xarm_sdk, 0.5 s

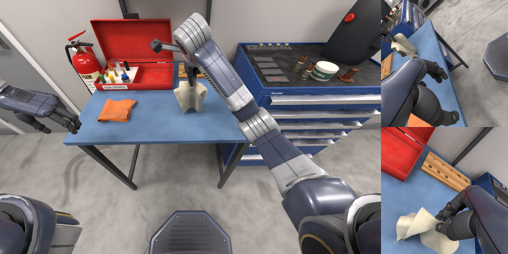R 596 -4 1011, 6 -1 -100, 99 -13 6, 0, tips 15 35 126, 23 48 125, 5 49 125, -10 43 56, -22 42 51. L 363 392 1000, 0 0 -100, -8 100 0, 65, tips 15 -7 124, 24 -86 125, 7 -87 125, -10 -41 66, -21 -39 59. Base. Head 0 52. Camera 109 2 1339, 61 0 -79, 0 -100 0
right.set_servo_cartesian([596.2, -4.0, 1011.2, 176.8, 0.0, 82.6])
right.set_gripper_position(0)
right.move_thumb(14.6, 34.8, 125.7)
right.move_index(23.4, 48.4, 125.1)
right.move_middle(5.2, 49.2, 125.1)
right.move_ring(-10.2, 43.1, 56.1)
right.move_little(-21.9, 41.9, 50.9)
left.set_servo_cartesian([362.7, 392.1, 1000.3, -179.9, 0.0, -175.2])
left.set_gripper_position(575)
left.move_thumb(14.8, -6.6, 124.3)
left.move_index(23.5, -86.3, 125.5)
left.move_middle(6.6, -87.0, 125.0)
left.move_ring(-9.7, -40.5, 66.3)
left.move_little(-21.2, -38.8, 59.4)
base.move(0.0, 0.0, 0.0)
head.move(0.0, 51.9)

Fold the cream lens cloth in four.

right.set_servo_cartesian([598.0, 1.9, 1035.5, 177.0, 0.0, 84.0])
right.move_thumb(18.2, 69.3, 109.9)
right.move_index(18.8, 33.3, 118.4)
right.move_middle(4.7, 36.3, 117.4)
right.move_ring(-10.7, 42.7, 55.6)
right.move_little(-21.3, 41.1, 51.5)
left.set_servo_cartesian([362.6, 392.2, 1000.3, -179.9, 0.0, -175.2])
left.set_gripper_position(571)
left.move_thumb(15.0, -7.4, 125.0)
left.move_index(23.5, -86.0, 125.5)
left.move_middle(6.6, -86.2, 125.7)
left.move_ring(-9.7, -40.6, 66.4)
left.move_little(-20.9, -38.7, 59.3)
